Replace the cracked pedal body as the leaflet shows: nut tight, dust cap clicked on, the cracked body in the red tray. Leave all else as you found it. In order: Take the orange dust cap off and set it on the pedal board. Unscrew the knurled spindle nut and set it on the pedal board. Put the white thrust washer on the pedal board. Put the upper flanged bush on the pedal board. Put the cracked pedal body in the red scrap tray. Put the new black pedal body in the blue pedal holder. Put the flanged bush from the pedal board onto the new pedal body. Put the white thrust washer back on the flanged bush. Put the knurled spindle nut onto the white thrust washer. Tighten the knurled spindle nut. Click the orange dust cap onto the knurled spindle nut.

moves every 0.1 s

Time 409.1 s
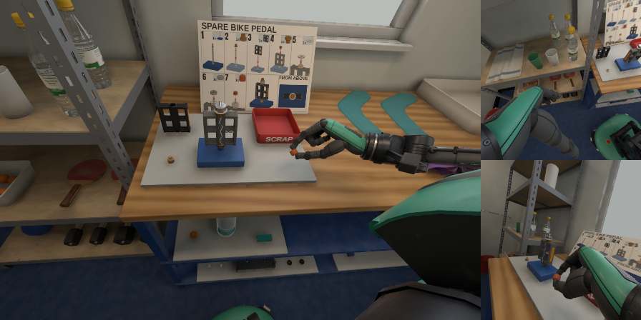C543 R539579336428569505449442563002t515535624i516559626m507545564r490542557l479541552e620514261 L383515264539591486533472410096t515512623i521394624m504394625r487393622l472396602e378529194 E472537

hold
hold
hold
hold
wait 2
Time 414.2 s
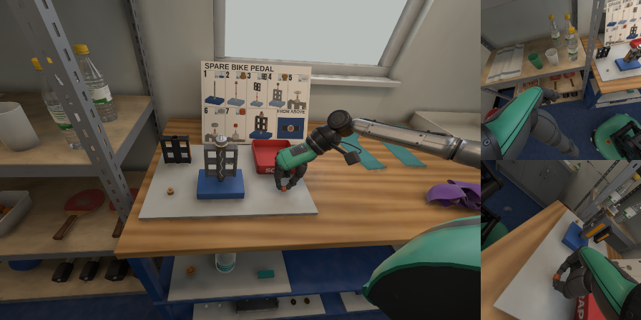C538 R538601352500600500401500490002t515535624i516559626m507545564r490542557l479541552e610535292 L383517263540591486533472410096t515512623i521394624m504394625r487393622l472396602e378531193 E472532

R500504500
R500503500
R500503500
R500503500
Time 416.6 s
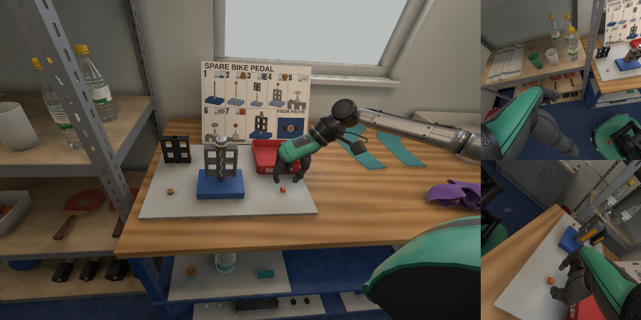C538 R538593352500600500401500490023t515521624i515573625m506545571r490542563l478539558e611534291 L383517263540591486533472410096t515512623i521394624m504394625r487393622l472396602e378531193 E472532

Rm500500502l500500502
hold
Rm500500501r500499501l501500501
R500500500500499500500m500499501
Rr500499501
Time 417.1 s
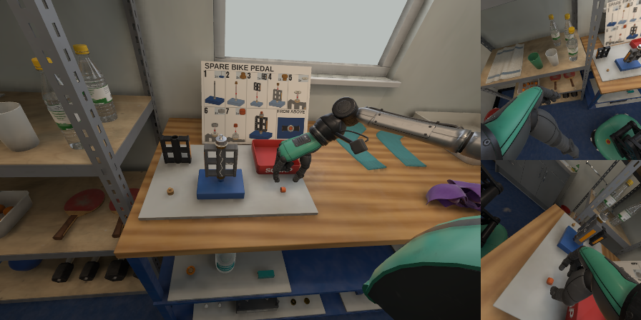C538 R538593352500600500400500490023t515521624i515573625m506545572r490541565l479539559e611533291 L383517263540591486533472410096t515512623i521394624m504394625r487393622l472396602e378531193 E472532

Rm500499501
Rm500500501
R500499500499502500500m500500501
R501499501495511504500
R503500502490520507500
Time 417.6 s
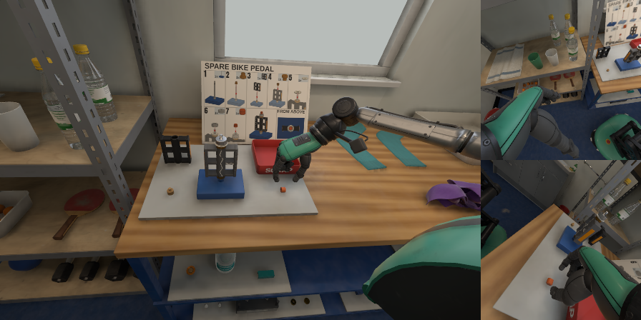C538 R538593352498600497400498495023t515521624i515573625m506544574r490540566l479539560e611533291 L383517262540591486533472410096t515512623i521394624m504394625r487393622l472396602e378531193 E472532

R504501502487526509500
R503501502487527510500
R503501502488527510500
R503502501488527510500
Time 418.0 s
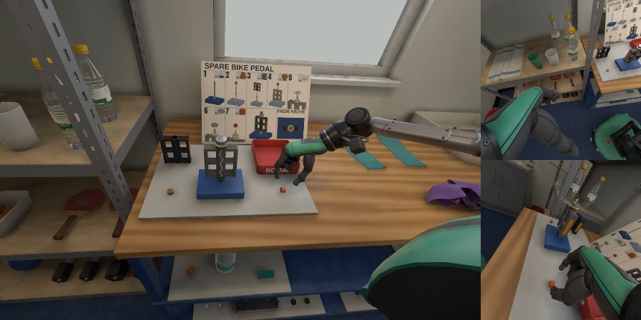C538 R539593352481597483407487533023t515521624i515573625m506543574r490540566l479539560e613527286 L383517262540591486533472410096t515512623i521394624m504394625r487393622l472396602e378531193 E472532

R503502501487527510500
R503502501487526509500
R503502501488526509500
R503503500488527509500e506496485
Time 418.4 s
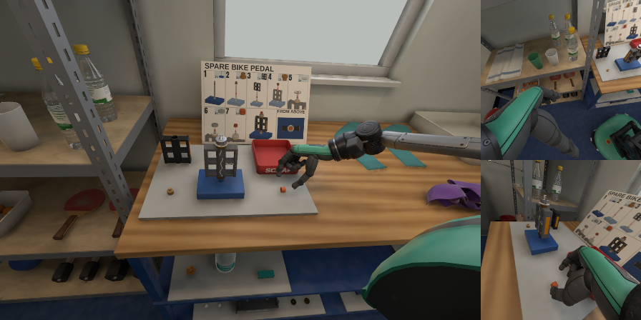C538 R539594352460589478428485568023t515521624i515573625m506543574r490540566l479539560e615522282 L383517262540591486533472410096t515512623i521394624m504394625r487393622l472396602e378531193 E472532

R503502500488527510500e507503484
R502502499488527510500e507503483
R502503498487526509500e506502484
R502503498487525509500
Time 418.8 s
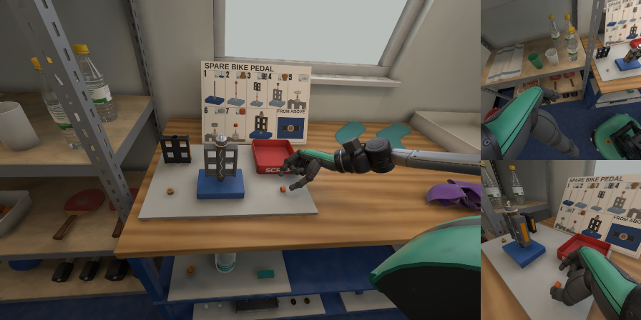C538 R539594352443580481457490590023t515521624i515573625m506543574r490540566l479539560e618523275 L383517262540591486533472410096t515512623i521394624m504394625r487393622l472396602e378531193 E472532

R501502499490522508500e504500488
R502503499492517506500
R500502500495510503500
hold
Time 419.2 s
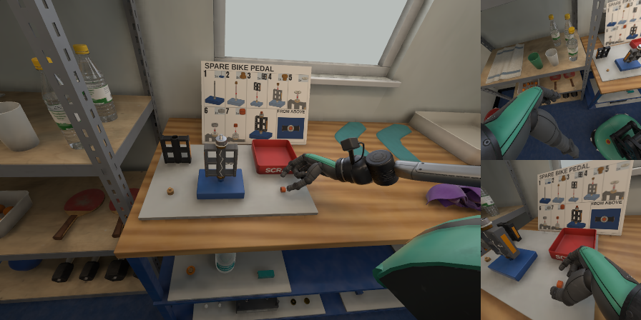C538 R539595352430571489484500599023t515521624i515573625m506543574r490540566l479539560e619522272 L383517262540591486533472410096t515512623i521394624m504394625r487393622l472396602e378531193 E472532

Re501503499
R500500500501499500500
hold
hold
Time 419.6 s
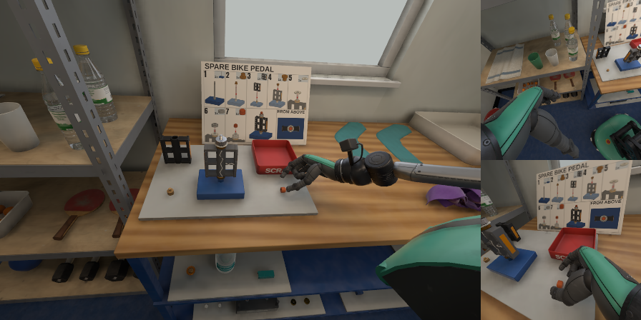C538 R539596352430571489485501599023t515521624i515573625m506543574r490540566l479539560e619523272 L383517263540591486533472410096t515512623i521394624m504394625r487393622l472396602e378531193 E472532

hold
R501504500500503500500
R503509499500506500500
R503512498500507500500
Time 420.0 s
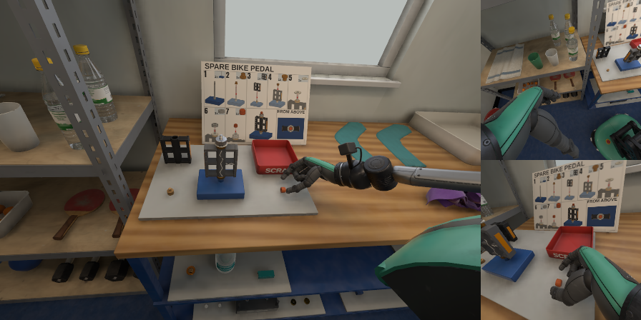C538 R540598352430571493491501600023t515521624i515573625m506543574r490540566l479539560e619523271 L383517263540591486533472410096t515512623i521394624m504394625r487393622l472396602e378531193 E472532

R502513498501505500500
R501512499501503500500
R500511500
hold
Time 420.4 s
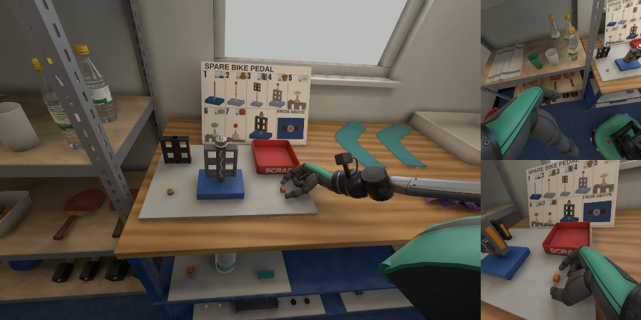C538 R540603352429571496494500600023t515521624i515573625m506543574r490540566l479539560e619526272 L383517263540591486533472410096t515512623i521394624m504394625r487393622l472396602e378531193 E472532

R500502500
hold
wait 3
Rt500505500i500495500
R500500500
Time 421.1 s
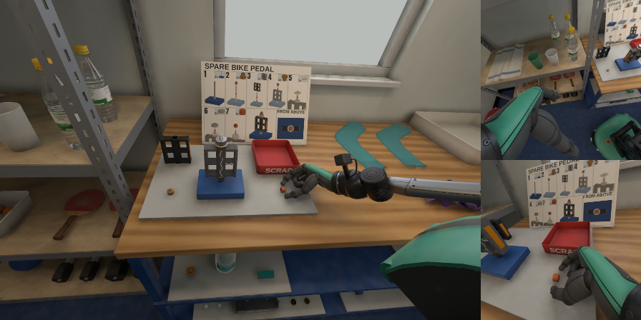C538 R540603352429571496494500600021t515522624i515572625m506543574r490540566l479539560e619526272 L383517263540591486533472410096t515512623i521394624m504394625r487393622l472396602e378531193 E472532

Rt500505500i500494500
Rt500505500i500494500
Rt500504500i500494500
Rt500504500i500494500
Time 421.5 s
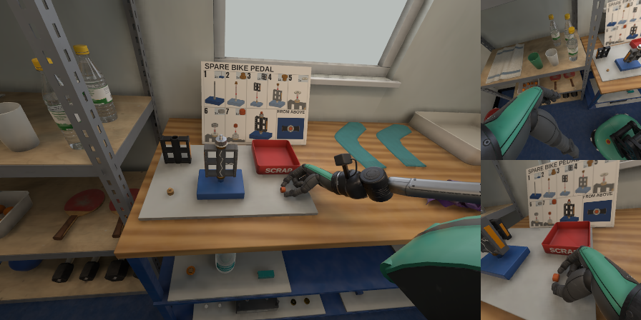C538 R540603352429571496494500600010t515529625i515564626m506544574r490540566l479539560e619526272 L383517263540591486533472410096t515512623i521394624m504394625r487393622l472396602e378531193 E472532

Rt500504500i501494500
Rt500504500i501494500
Rt500505500i501494500
Rt500503499i500496499
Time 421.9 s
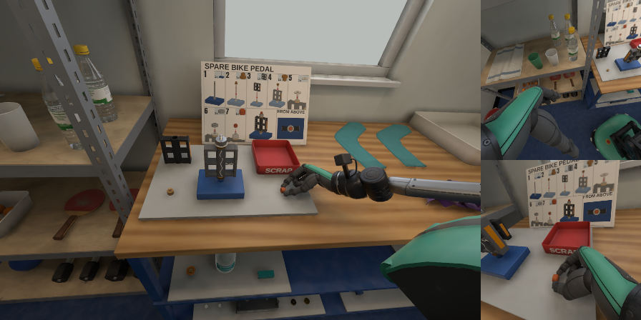C538 R540603352429571496494500600005t515531625i516559627m506544574r490540566l479539560e619526272 L383517263540591486533472410096t515512623i521394624m504394625r487393622l472396602e378531193 E472532

Rt500509497i501491496m500500498r500500498l500500498
Rt501515495i502485494m500500497r500500497
Rt502516494i503485494m500500497r500500497l501500497
Rt502517495m500500497r500500497
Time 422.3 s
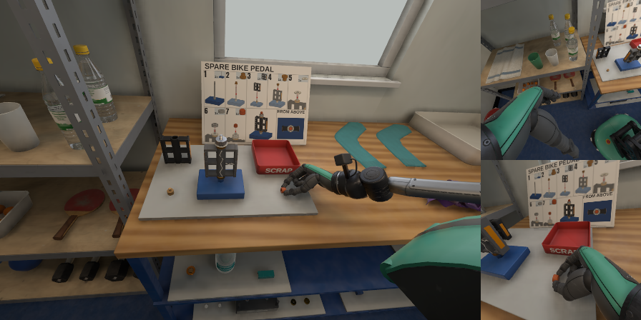C538 R540603352429571496494500600003t515533624i516558625m506544571r490540563l479539557e619526272 L383517263540591486533472410096t515512623i521394624m504394625r487393622l472396602e378531193 E472532

Rm500500497r500500497l501500498
Rt502516495i502485494m500500497r500500497l500500498
Rm500500497r500500497l500500498
hold
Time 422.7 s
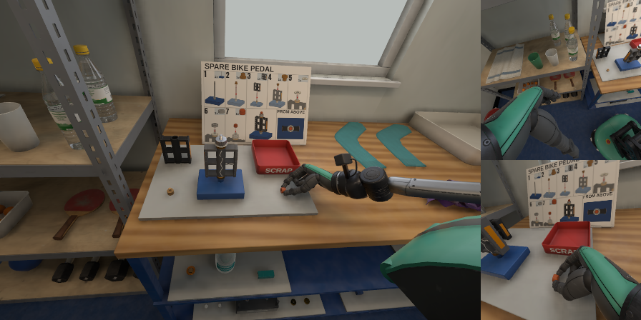C538 R540603352429571496494500600003t515533624i516558625m506544568r490540560l479539555e619526272 L383517263540591486533472410096t515512623i521394624m504394625r487393622l472396602e378531193 E472532

Rm500500497r500501498l500501498
hold
Rm500500497r500501498l500501498
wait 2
Rm500501499r499501499l500501499
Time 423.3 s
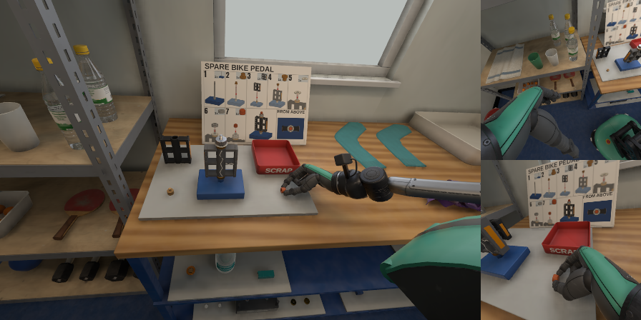C538 R540603352429571496494500600003t515533624i516558625m506544564r490541557l478541552e619526272 L383517263540591486533472410096t515512623i521394624m504394625r487393622l472396602e378531193 E472532

Re501504498
hold
Ri502485495r500502500e502505496
Re501507497
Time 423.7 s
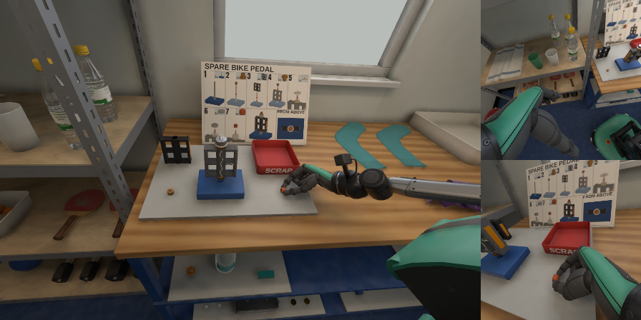C538 R540603352429571496494500600004t515533624i516558625m506545563r490543556l478542551e619528271 L383517263540591486533472410096t515512623i521394624m504394625r487393622l472396602e378531193 E472532

Re502509495
Re502509495
Re502511494
Re502511494
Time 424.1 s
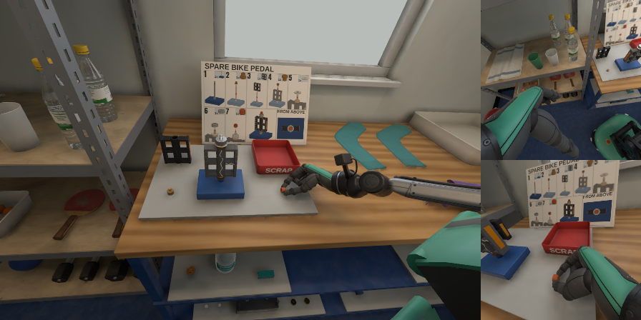C538 R540603352429571496494500600004t516533624i516558626m506545563r490543556l478542551e620531269 L383517263540591486533472410096t515512623i521394624m504394625r487393622l472396602e378531193 E472532

Re502513493
R500499500e501512494
R499495499500500497500e501505495
R499491499500500493500e500494499
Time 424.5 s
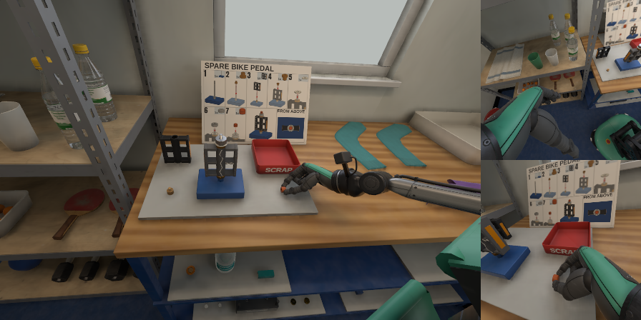C538 R540602352430572496494500600003t516533624i516558626m506545563r490543556l478542551e621535266 L383517262540591486533472410096t515512623i521394624m504394625r487393622l472396602e378531193 E472532

R498490499500499487500e500490502
R497492499500499482500
R497492500501500477500
R498493501502500475500
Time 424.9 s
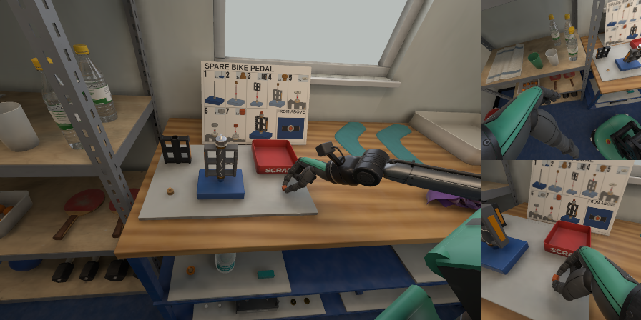C538 R540599351453588497494501600003t515533624i516558626m506545563r490543556l478542551e621533268 L383517263539591486533472410096t515512623i521394624m504394625r487393622l472396602e378531193 E472532

R499493501502500474500
R498494500502500474500
R499495500502499474500
R500496500501499473500
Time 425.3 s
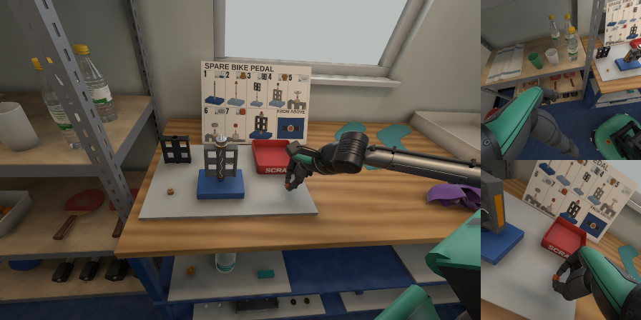C538 R541597352488599500494500600003t515533624i516558626m506545563r490543556l478542551e618533277 L383517263539591486533472410096t515512623i521394624m504394625r487393622l472396602e378531193 E472532

R501498499501499473500
R501500499501500473500
R501502499501500474500
R501502500501499474500
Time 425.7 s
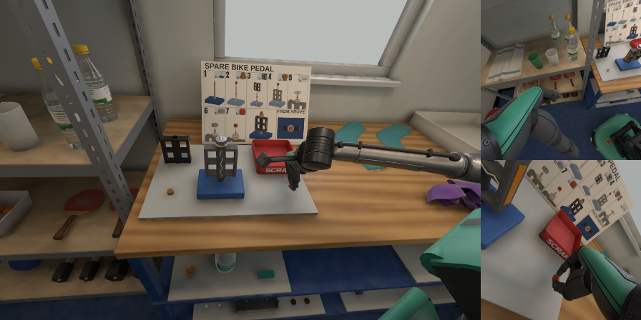C538 R543597352524597502495500600003t515533624i516558626m506545563r490543556l478542551e612535290 L383517262539591486533472410096t515512623i521394624m504394625r487393622l472396602e378531193 E472532

R501504499501499473500
R500506499501500473500
R499507499501500473500e468509534
R499508499501499473500e467508531
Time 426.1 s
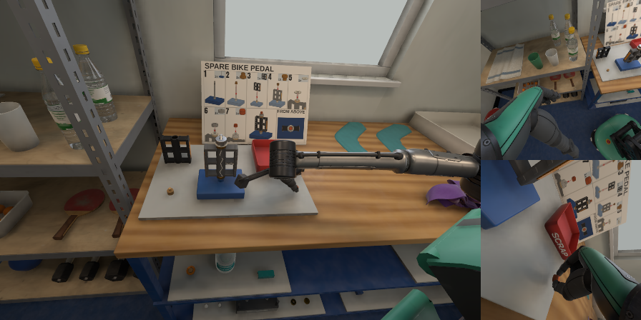C538 R545598352558581503495500600003t515533624i516558626m506545563r490543556l478542551e601539304 L383517263539591486533472410096t515512623i521394624m504394625r487393622l472396602e378531193 E472532

R499509500501499479500
R499511499500500488500
R500508499500500494500
R501504500
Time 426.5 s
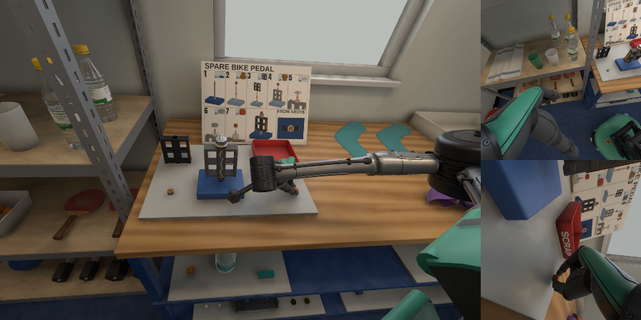C538 R545601352571570504494500600003t515533624i516558626m506545563r490543556l478542551e593541310 L383517263539591486533472410096t515512623i521394624m504394625r487393622l472396602e378531193 E472532

hold
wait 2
R500501499
R500503500
R500504500
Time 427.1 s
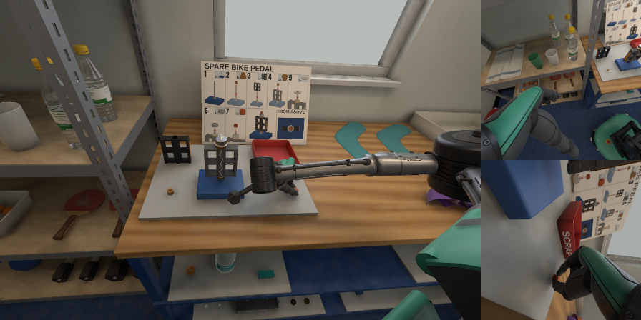C538 R545602352571570504494500600003t515533624i516558626m506545563r490543556l478542551e592542310 L383517263540591486533472410096t515512623i521394624m504394625r487393622l472396602e378531193 E472532

R500505500
R500505499
R500499500
hold
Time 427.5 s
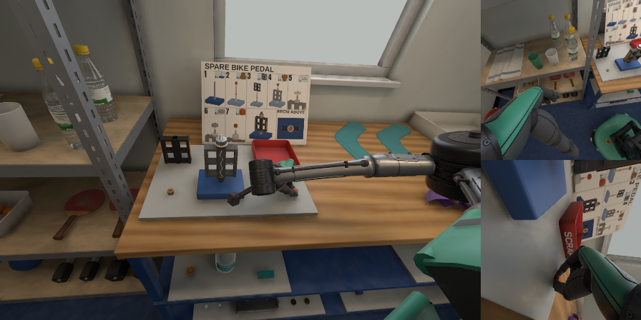C538 R545603352571570504494500600003t514533624i516558626m506545563r490543556l478542551e592542311 L383517263540591486533472410096t515512623i521394624m504394625r487393622l472396602e378531193 E472532

hold
hold
hold
hold
R501500499499500500500t502511497i502489496
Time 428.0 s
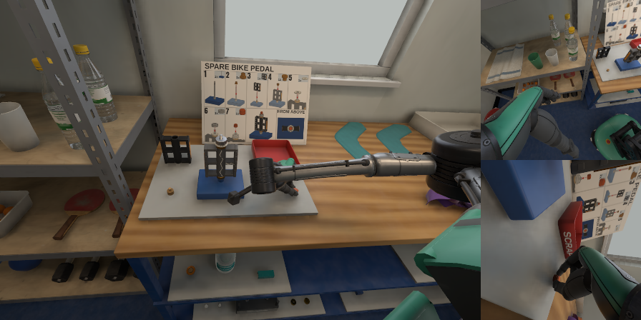C538 R545603352571570504494500600003t515533624i516558626m506545563r490543556l478542551e592542310 L383517263540591486533472410096t515512623i521394624m504394625r487393622l472396602e378531193 E472532

R501500500499499500500t501503499i501497499
Rt500499500i500501500
R500499500501501500500t500499500i500501500
Rt500499500i499502500
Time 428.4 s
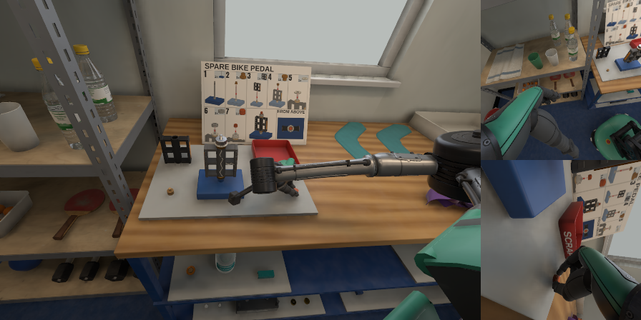C538 R545603352571570504493501600006t515531624i516560626m506545563r490543556l478542551e592542310 L383517263540591486533472410096t515512623i521394624m504394625r487393622l472396602e378531193 E472532

R500497500t500498500i499502500
R500489500t500494500i499507500m500500502r500499502l500499501
R500480500t500489500i499512500m500498504r500498503l500498504
R500476500t501492500m500497505r500497504l500499503
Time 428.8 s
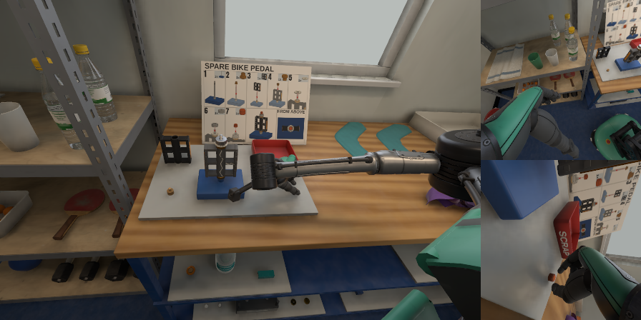C538 R545599352571571504495500600016t515525624i515567626m507544565r490542558l478540553e593541310 L383517263540591486533472410096t515512623i521394624m504394625r487393622l472396602e378531193 E472532

R500478500t500496500m500500505r500497504l501499505
R500486500t500499500m500500506r500498504
R500494500501501500500m500501505r500500502l501499504
R500499500500501500500m500500503r500500502l500500502
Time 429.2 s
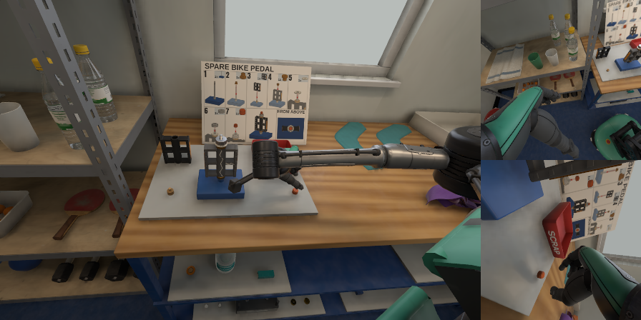C538 R545593352571571504495500600022t515521624i514573626m507543571r490539563l479539557e594539309 L383517263540591486533472410096t515512623i521394624m504394625r487393622l472396602e378531193 E472532

R500500500499499500500m500500502r500500502l500500502
Rr500500502
hold
Rr500501501
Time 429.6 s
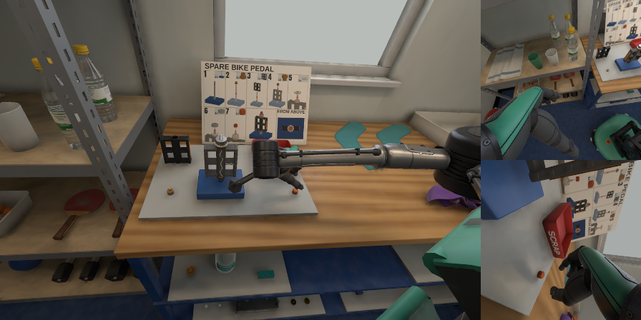C538 R545593352571571504494500600022t515521624i514573626m507543574r490540565l478539560e594539309 L383517263540591486533472410096t515512623i521394624m504394625r487393622l472396602e378531193 E472532

hold
R500498500t500499500i500501500
R500491500t500493500i500507500
R499481500500500501500t500490500i500510500
R496471500499500506500
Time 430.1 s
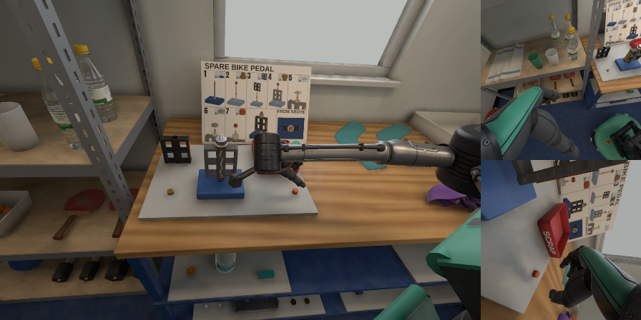C538 R545588352570572504494500600034t515513624i514581626m507543574r490540566l478539560e595538309 L383517263540591486533472410096t515512623i521394624m504394625r487393622l472396602e378531193 E472532

R492464500499500514500
R489461500498499524500
R488461501497498531500
R488462501496498535500
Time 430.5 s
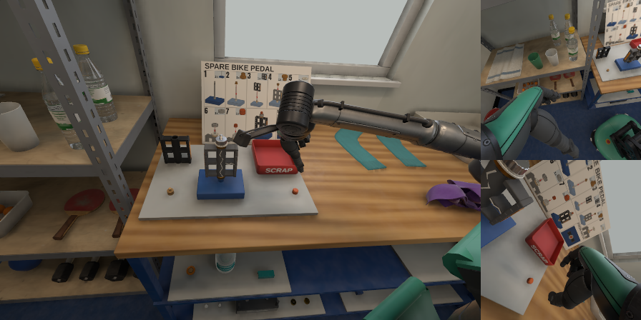C538 R540575352546589503492501600037t515511624i514583626m507543574r490540566l478539560e602534303 L383517263540591486533472410096t515512623i521394624m504394625r487393622l472396602e378531193 E472532

R488462501495499537500
R485464501495499538500
R481467502496499538500
R477474502496499537500
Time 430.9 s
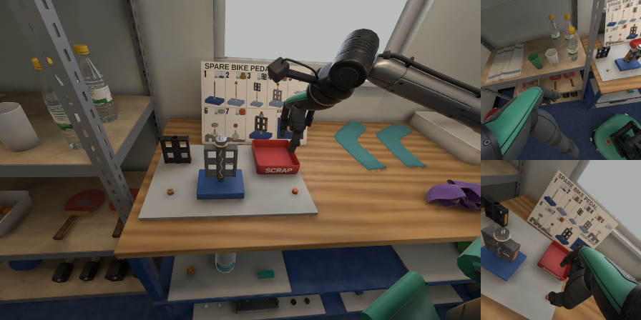C538 R530559352490599497489502599037t515511624i514583626m507543574r490540566l478539560e611532291 L383517263540591486533472410096t515512623i521394624m504394625r487393622l472396602e378531193 E472532

R473480503496499537500
R469488503496498538500
R466496503496498537500e509505486
R465502503496499535500e505505492
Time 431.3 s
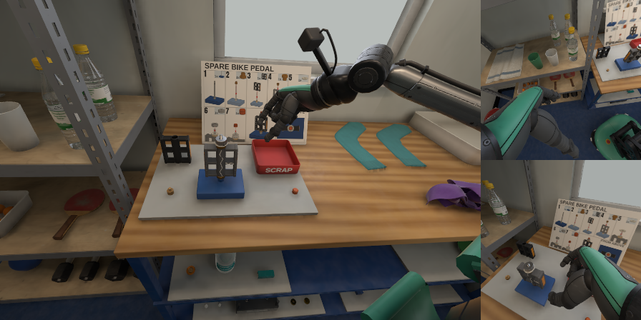C538 R517554353448585491485501599038t515511624i514583626m507543574r490540566l478539560e615532285 L383517262540591486533472410096t515512623i521394624m504394625r487393622l472396602e378531193 E472532

R464504503496500531500e501504500
R460505503498500519500
R458505502499500508500
R465504501
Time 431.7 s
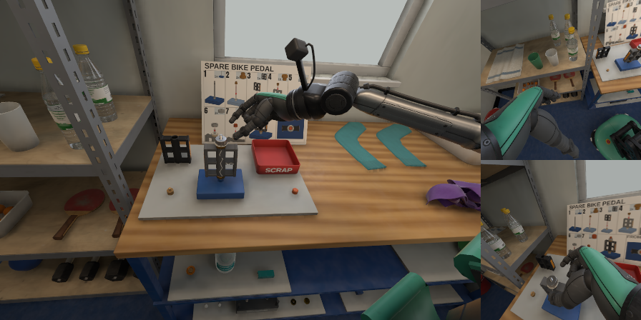C538 R500555354426566488484500599038t515511624i514583626m507543574r490540566l478539560e612533290 L383517262539591486533472410096t515512623i521394624m504394625r487393622l472396602e378531193 E472532

R476503501
R488501500500501500500
R496500500499501500500
hold
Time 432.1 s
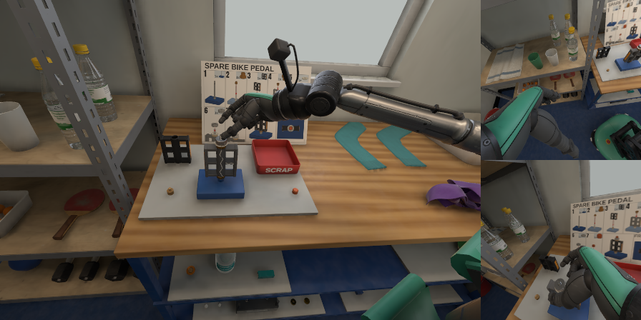C538 R494556354426566488485501599038t515511624i514583626m507543574r490540566l478539560e608533295 L383517262539591486533472410096t515512623i521394624m504394625r487393622l472396602e378531193 E472532

R500500500501500500500
hold
hold
hold
R500506499t500506500i500497500
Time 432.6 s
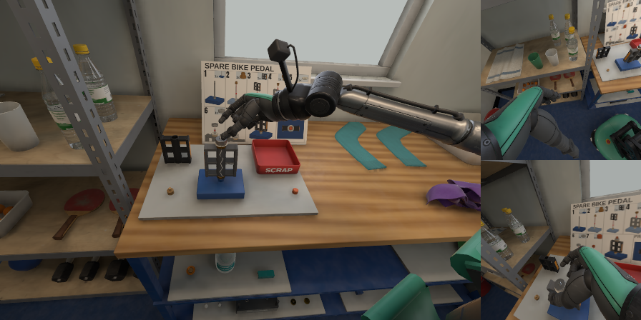C538 R494556354426566488484500599038t515511624i514583626m507543574r490540566l478539560e608533295 L383517262540591486533472410096t515512623i521394624m504394625r487393622l472396602e378531193 E472532

R500513499
R500517499t500505500
R500517500t500504500i500495500
R500512500t500503500
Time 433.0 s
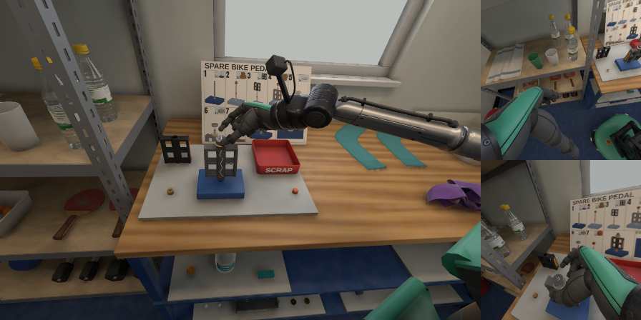C538 R494561354426566488484500599030t515516624i514580626m507543574r490540566l478539560e609534295 L383517262540591486533472410096t515512623i521394624m504394625r487393622l472396602e378531193 E472532

R500507500t500503500i500494500
R500503500t500504500i500493500
Rt500504500i500492500
Rt500504500i500492500
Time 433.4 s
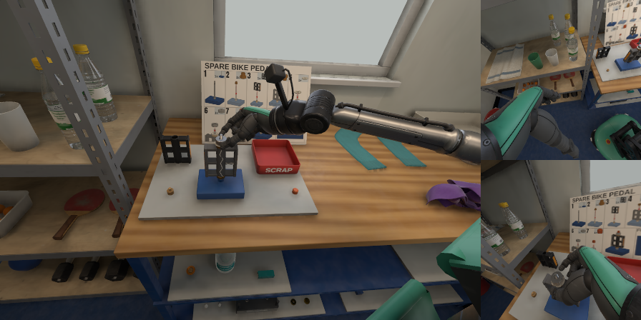C538 R494564354426566488484500599022t515521625i515572626m507543574r490540566l478539560e608534295 L383517262540591486533472410096t515512623i521394624m504394625r487393622l472396602e378531193 E472532

Rt500504500i501492500
Rt500504500i501492500
Rt500505500i500497499
Rt500505500
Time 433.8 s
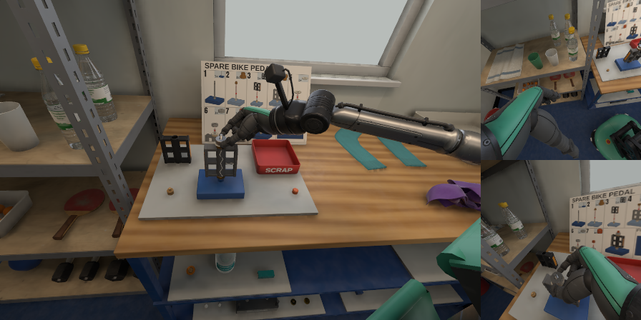C538 R494564354426566488484500599013t515526625i515565626m507543574r490540566l478539560e608534295 L383517262540591486533472410096t515512623i521394624m504394625r487393622l472396602e378531193 E472532

Rt500501500i501494499
Rt502519494i504475492m500500498r500500499l500500499
Rt504536484i508459480m500500497r500500497l501500497
Rt506547474i511451468m500500497
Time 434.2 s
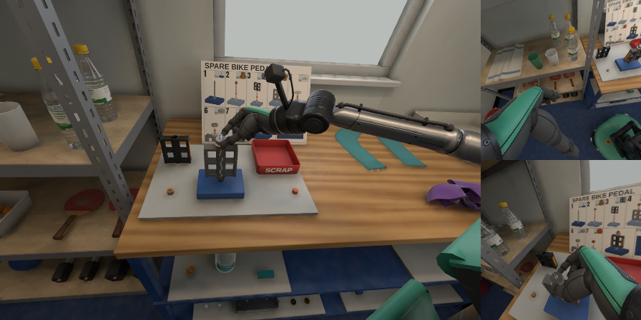C538 R494564354426566488485500599010t515528624i515563626m507543573r490540565l478539559e608534294 L383517262540591486533472410096t515512623i521394624m504394625r487393622l472396602e378531193 E472532

R500499498500499500500m500500497r500500497l501501497
Rt506546474i511452468m500500497r500500497
R499499500t506544475m500500497l500500498
Ri512449467m500500497r500500497l500500498
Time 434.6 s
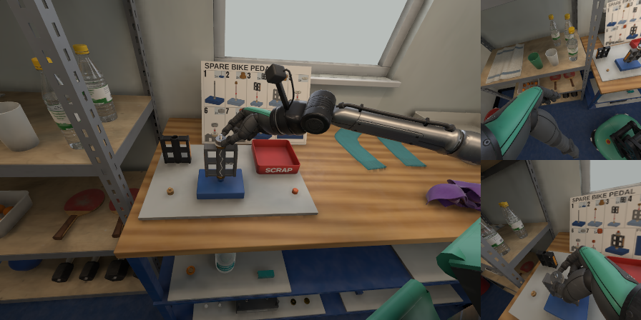C538 R494564354426566488484500599008t515531624i515564626m507543568r490540561l479540555e609534294 L383517262539591486533472410096t515512623i521394624m504394625r487393622l472396602e378531193 E472532

hold
Rm500500497r500501497l500501498
hold
R499499500500499500500t506543476m500500497l500501498
R499499501500495500500m500501498r500501499
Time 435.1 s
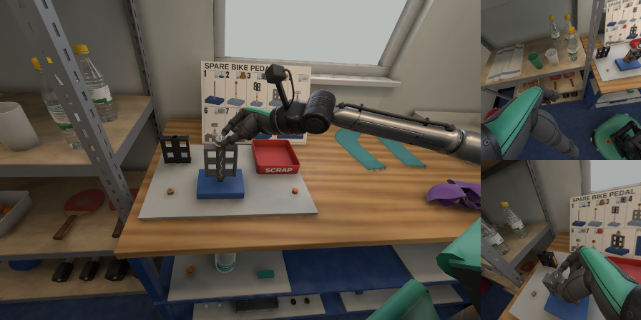C538 R494564354426566488483500599008t515531623i515565626m507544564r490541557l478541552e609534294 L383517262539591486533472410096t515512623i521394624m504394625r487393622l472396602e378531193 E472532

R499499502500490500500
R498499502500487500500
R498499502500487501500r499501499
R498499502500487501500
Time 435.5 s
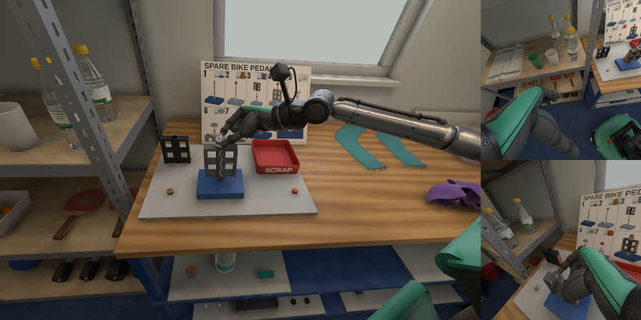C538 R494564354429566476468500595009t517530624i515564626m507544563r490542556l478541551e607534296 L383517262539591486533472410096t515512623i521394624m504394625r487393622l472396602e378531193 E472532

R498498502500486500500
R498498502499486500500
R498498501499485500500
R497498501500484501500
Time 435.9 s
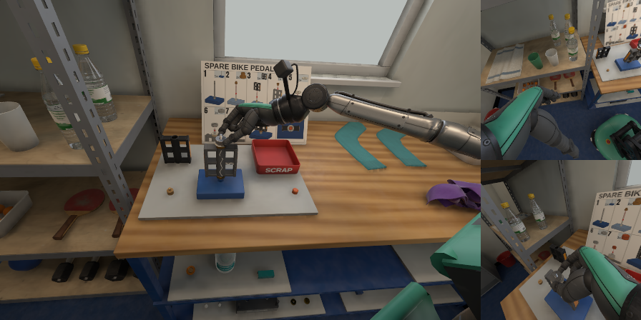C538 R494564354435566462450500587009t516531624i515564626m507544563r490542556l478541551e605535299 L383517262539591486533472410096t515512623i521394624m504394625r487393622l472396602e378531193 E472532

R497498501500484501500e489498513
R498498501500484500500
R497498501500483500500
R497499502500483500500
